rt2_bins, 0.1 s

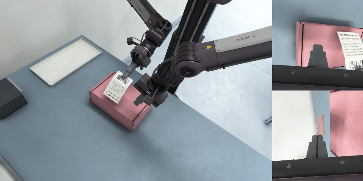R 417 -91 173, 92 -6 -39, -39 3 -92, 0. L 475 6 143, 12 -34 -93, -5 -94 34, 0. Base. Camera 852 140 732, -57 -23 -79, -52 84 13

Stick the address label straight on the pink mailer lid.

0 127 129 128 128 128 128 254 128 128 128 128 128 128 255 128 128 128
